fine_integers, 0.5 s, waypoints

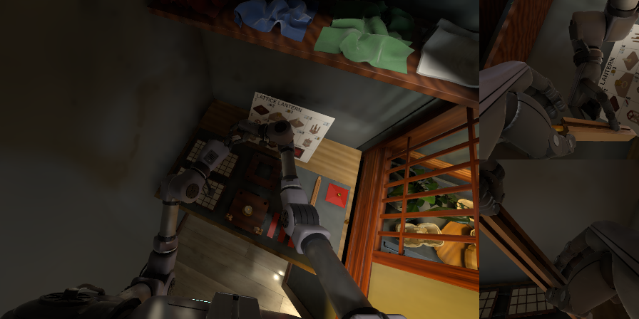R 564 82 291, -26 58 -77, 66 69 30, 15, tips 15 32 124, 22 62 125, 5 62 125, -12 42 56, -28 40 52. L 486 106 381, 75 4 -66, -52 65 -55, 31, tips 15 -24 124, 23 -70 125, 5 -69 126, -11 -40 66, -27 -38 59. Base. Camera 215 7 949, 36 5 -93, 13 -99 0
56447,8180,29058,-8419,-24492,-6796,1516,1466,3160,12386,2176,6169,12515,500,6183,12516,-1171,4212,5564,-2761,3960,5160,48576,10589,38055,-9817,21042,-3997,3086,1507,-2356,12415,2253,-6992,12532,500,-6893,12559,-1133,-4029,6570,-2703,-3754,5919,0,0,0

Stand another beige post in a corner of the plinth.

56447,8141,29078,-8416,-24491,-6797,54,1848,6086,11154,2077,4731,11916,500,4690,11815,-1158,4217,5556,-2730,3928,5185,50066,10884,37030,-10530,21010,-4294,1406,1508,-2971,12421,2208,-6013,12536,500,-5718,12569,-1141,-4028,6580,-2709,-3752,5928,3,-4,-1
